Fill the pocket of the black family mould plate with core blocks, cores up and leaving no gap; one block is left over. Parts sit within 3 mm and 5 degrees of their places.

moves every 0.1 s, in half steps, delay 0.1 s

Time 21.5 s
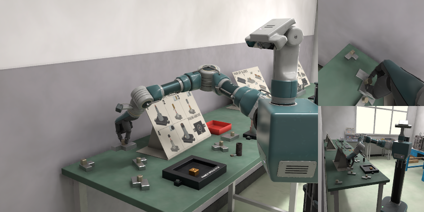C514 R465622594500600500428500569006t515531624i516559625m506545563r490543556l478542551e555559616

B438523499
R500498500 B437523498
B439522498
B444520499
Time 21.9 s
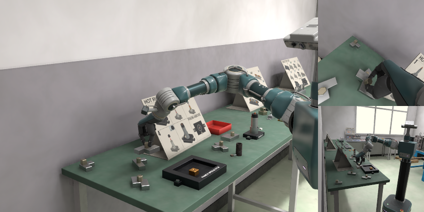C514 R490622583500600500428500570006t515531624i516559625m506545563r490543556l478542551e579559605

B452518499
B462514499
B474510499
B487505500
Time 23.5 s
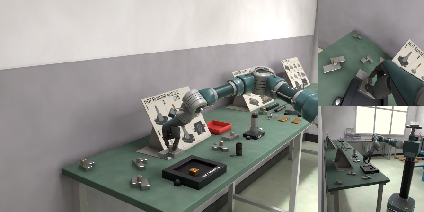C514 R512622574500600500428500570006t515531624i516559625m506545563r490543556l478542551e604559595

R567494509499496502500
R585496510499496502500
R604496515499494502500
R610498516499494502500
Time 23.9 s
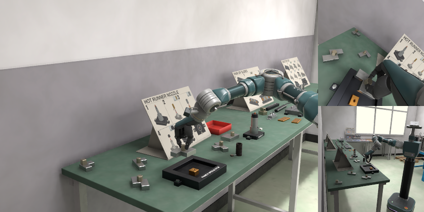C514 R527622577499600500427500568006t515531624i516559625m506545563r490543556l478542551e615562601

R600504513499494502500
R579512509498494499500
R547522503
R521530501
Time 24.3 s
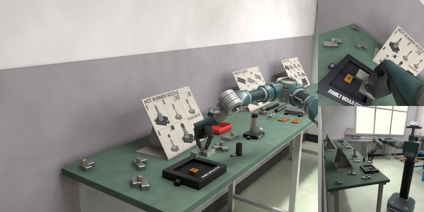C514 R545624580498600499424500565006t515531624i516559625m506545563r490543556l478542551e635572608

R504524498
R501512498
hold
hold
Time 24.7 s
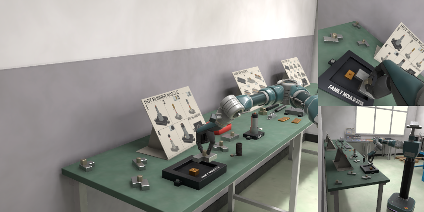C514 R546629580499600499423500564006t515531624i516559625m506545563r490543556l478542551e637574608

hold
hold
hold
hold
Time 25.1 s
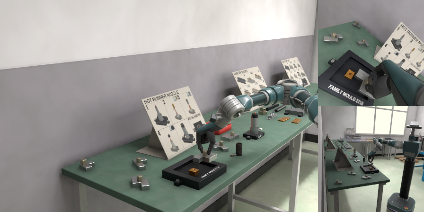C514 R546629580499600499424500564006t515531624i516559625m506545563r490543556l478542551e638574608

R500496500
hold
hold
R502494497
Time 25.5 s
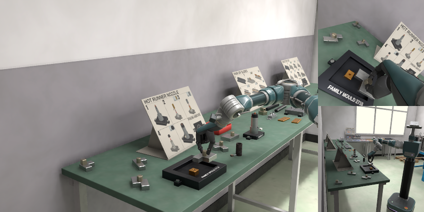C514 R546629580499600499424500564006t515531624i516559625m506545563r490543556l478542551e638574608

hold
hold
R504498498501500503500
R507504497501498503500t504532486i506471486
R507514497
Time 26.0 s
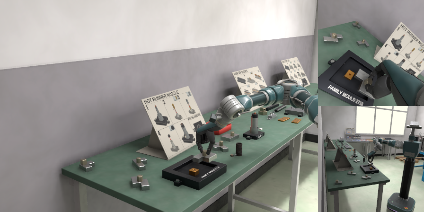C514 R546629580498600499424500564006t515531624i516559625m506545563r490543556l478542551e638574608

R507518497
R502514497
R501504498
R501498498
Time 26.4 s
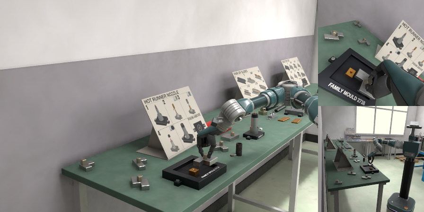C514 R547633580498600499423499564006t515532624i516560625m506545563r490543556l478542551e639575608

hold
hold
hold
R502498497
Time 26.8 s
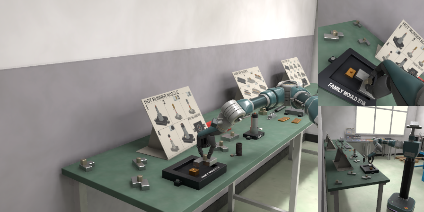C514 R547633580498600499423499564006t515532624i516560625m506545563r490543556l478542551e638575608

R502502497
R505506496
R504506498502498501500
R502506497
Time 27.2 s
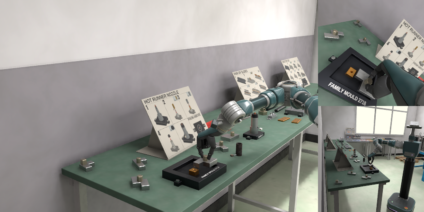C514 R547635580498600499423499564006t515532624i516560625m506545563r490543556l478542551e638576608

R500506496
R500506496
R502506497
R502508497
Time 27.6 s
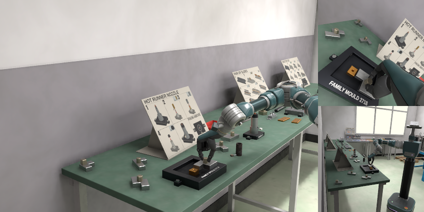C514 R547637580498600499422499563006t515532624i516560625m506545563r490543556l478542551e638576608

R504508498
R501506498
R501506498
R501508498
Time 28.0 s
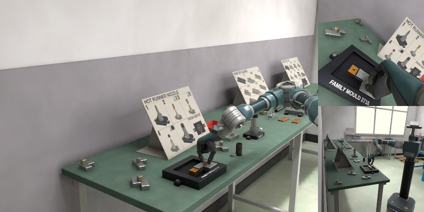C514 R547639580498600499422499563006t515532624i516560625m506545563r490543556l478542551e638576608

R504506498
R504504498
R501496498500500500500
hold
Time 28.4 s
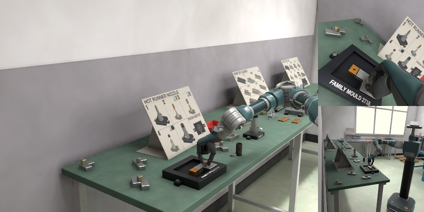C514 R547640580497600499422498563006t515532624i516560625m506545563r490543556l478542551e637576608

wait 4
Rt504529488i506471486
R502498497t502514496i503485495
Rt500499500i500500501
Ri500501500
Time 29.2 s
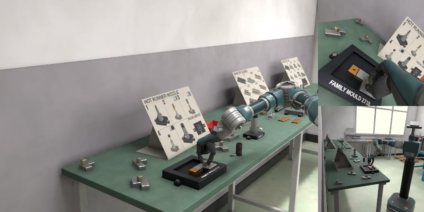C514 R547640580497600499422498563006t515532624i516561625m506545563r490543556l478542551e637576608

Rt500499500i499501500
R501498498t500498500i499501499
R503494499t500497499i500503499
R503482499t501491500i500509499m500500502r500499502l500499501
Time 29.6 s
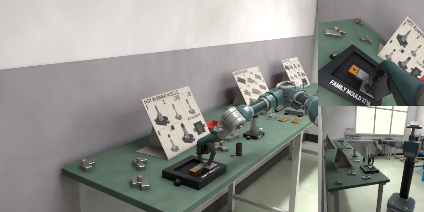C514 R547640580497600499422498563010t514529624i515563626m506545563r490543556l478542551e637576608

R503466499t501493500i500508500m500497505r500498506l501498505
R505448503500506500500m500498508r500498504l500499504
R509440512500514500500m500500506r500499507l501499506
R514450530500526500500m500500506r500499505
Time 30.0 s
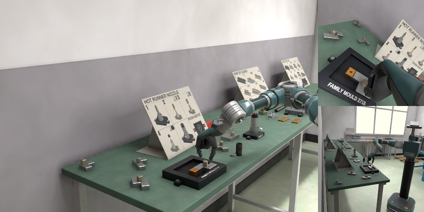C514 R547632581497600499424498565020t515522624i515571625m506543569r490541560l478540555e639576608

R522468549500534500500m500500502l501499504
R524484560501540498500m500500502r500500502l500500502
R525492562501540498500t500501501m500500502r500500501
R523498561501540498500
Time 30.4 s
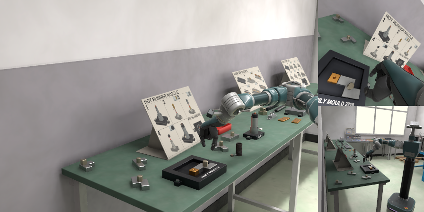C514 R550627590497600500439499579021t515522624i515572625m506543572r490540565l479539559e642577609

R519500564500540500500
R514498565500540500500
R511498566501538498500
R505498564501538498500
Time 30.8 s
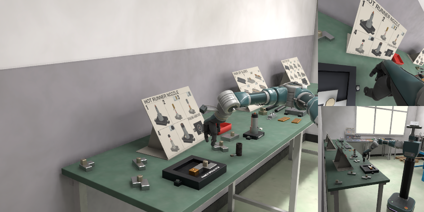C514 R554627603498600500464499593020t515523625i515572625m506543574r490540566l478539559e643578609

R499498566500540500500
R497498566500540500500
R497498566501540498500e470482495
R501498567501540498500e472482497
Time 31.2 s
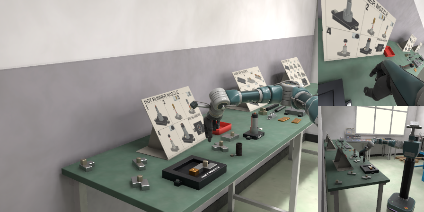C514 R554627619499600500494500600020t515523625i515572625m506543574r490540566l478539559e640576608

R506496567502538501500e476488497
R517500564500538500500e480494497
R526498561500540500500
R534498556500540500500
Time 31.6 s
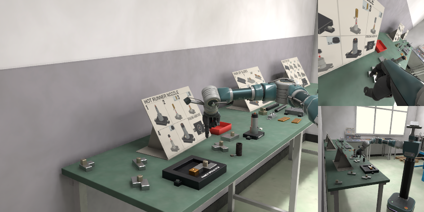C514 R556627633499600500522500598020t515523625i515572625m506543574r490540566l478539559e635573608

R541498551500538500500
R549500547501538498500
R554500543501540498500
R555504541500540500500
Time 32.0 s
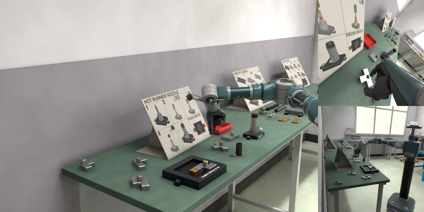C514 R563627643500600500545500589020t515523625i515572625m506543574r490540566l478539559e635574608

R554508538500538500500
R547518531500534500500
R535526524500526500500
R519534512500516500500
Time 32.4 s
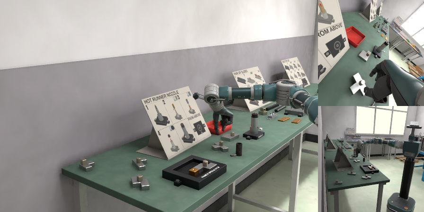C514 R574630652500600500569501572020t515523625i515572625m506543574r490540566l478539559e636575608

R508534503
R502526497
R502514497
hold
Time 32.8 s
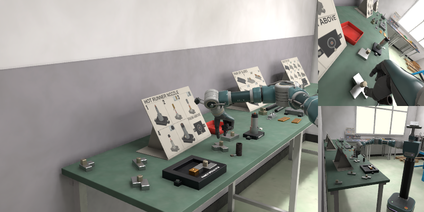C514 R575636653500600500572501569020t515523625i515572625m506543574r490540566l478539559e636576608

hold
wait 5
R502506497
R503514495
R503524495503500499500
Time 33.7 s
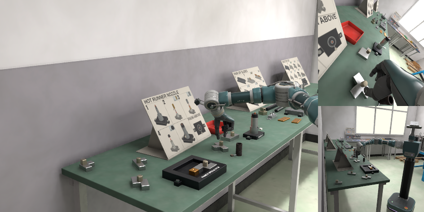C514 R575637653500600500572501569020t515523625i515572625m506543574r490540566l478539559e636576608

R502526497
R502524497
R502518497
R502512497
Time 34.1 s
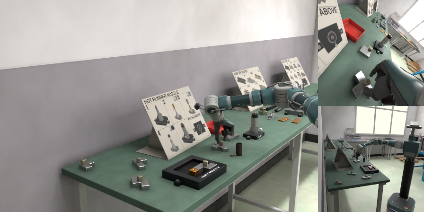C514 R575643652500600501572500569020t515523625i515572625m506543574r490540566l478539559e635577608

R501506498
hold
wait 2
R504502498t500506500i500495500
R504504498
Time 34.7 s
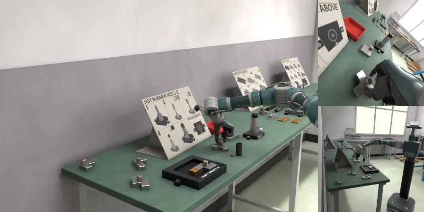C514 R575644652500600501572500569020t515523625i515572625m506543574r490540566l478539559e635577608

Rt500506500i500495500
Rt500506500i500495500
Ri500495500
Rt499500499i500495500
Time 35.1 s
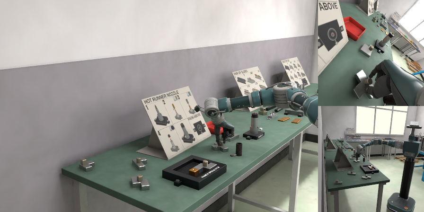C514 R575645652500600501572500569011t515529625i515566625m506543574r490540566l478539559e635577608

R501498498i500495500
Ri501495500
Rt501507499i501495499
Rt502518495i503485494m500500498r500500498l500500498
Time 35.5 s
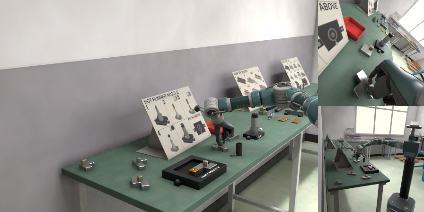C514 R575645652500600501572500569009t515529624i515561626m506543574r490540566l478539559e634577608

Rt503528490i504475488m500500497r500500497l501500497
Rt503530488i505473486m500500497
Ri504473487m500500497r500500497l501501497
R502492497m500500497r500500497
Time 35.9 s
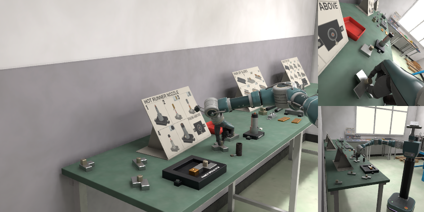C514 R575645652500600501572500569005t515532624i518560625m506543572r490540564l479539557e634577608

R502484497m500500497l500500498
R502468497m500500497r500500497l500500498
R502450497
R500428496t505530488m500500497r500501497l500501498
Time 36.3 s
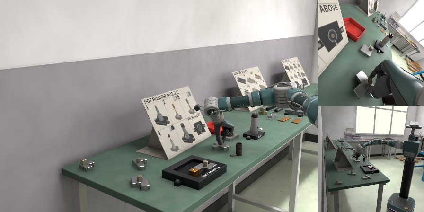C514 R575643653500600501572500569005t514531624i516559625m507543568r490540560l479540554e635577608

R495410492500498500500e499478497
R473408483500490500500i505474488m500500497l500501498e483474497
R445418468500482500500m500501498r499501498
R420448455500478500500
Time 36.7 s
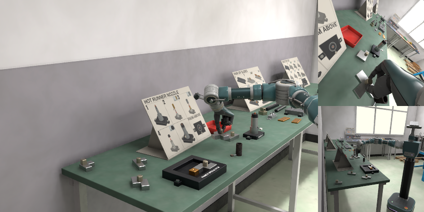C514 R573627651500600501570500571005t514532624i516560625m507544565r490541557l478541552e636574608

R409474446500478500500
R411492435500478500500t505529488m500501499r500502499
R417494425500478500500
R429494414501478503500
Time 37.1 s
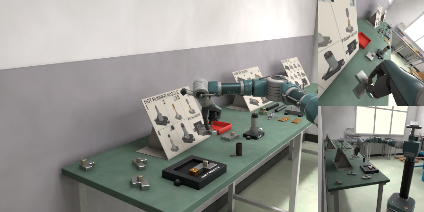C514 R555621641500600500558499581005t514532624i516560625m507545563r490542556l478541551e623569605

R442494403501478503500e458484484
R461494396499476502500
R474494390500476500500
R491494386500478500500
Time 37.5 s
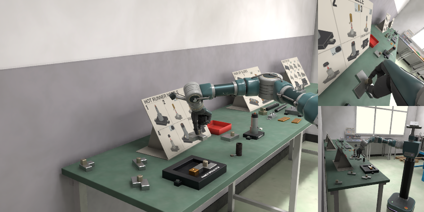C514 R543621625500600501547499588006t515532624i516560625m507545563r490543556l478541551e615566602

R501496388500478500500
R507502401499480502500
R508512418497484501500
R505522449498490499500
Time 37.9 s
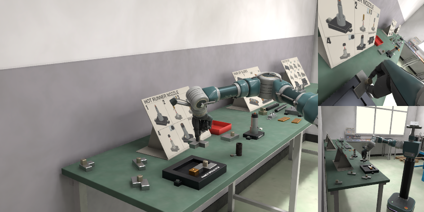C514 R542622600499600501530499595006t515532624i516560625m507545563r490543556l478541551e613566601

R503528476
R501522494e498500499
R504510498
hold
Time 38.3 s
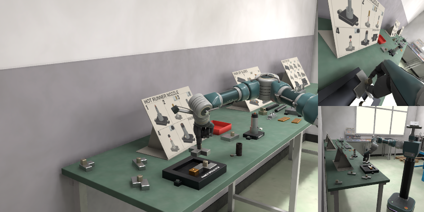C514 R542628594500600501526499597006t515532624i516560625m507545563r490543556l478541551e611567600

R502496497
R501496498
hold
R503494499499500502500
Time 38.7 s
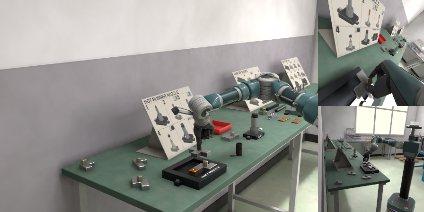C514 R542628594500600501526499597006t515532624i516560625m507545563r490543556l478541551e611566600

R505498496498502503500
R509504494496506507500
R507516493
R505522496498504503500
